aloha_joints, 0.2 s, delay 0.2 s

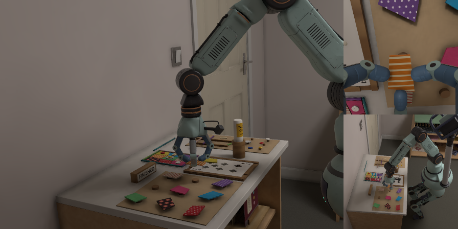R joints -26 22 106 -7 43 -19, 407 204 860, 0 0 -100, 66 75 0, 30, tips 0 -24 132, 20 11 132, -19 11 132. Torso joints 194. Base. Camera 51 1199 1253, 38 -90 -22, -93 -37 -7
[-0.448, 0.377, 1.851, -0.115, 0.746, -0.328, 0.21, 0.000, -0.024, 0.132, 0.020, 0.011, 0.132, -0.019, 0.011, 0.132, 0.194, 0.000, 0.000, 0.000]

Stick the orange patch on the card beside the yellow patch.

[-0.391, 0.348, 1.897, -0.102, 0.730, 0.321, 0.11, 0.000, -0.022, 0.131, 0.018, 0.010, 0.131, -0.017, 0.009, 0.131, 0.194, 0.000, 0.000, 0.000]
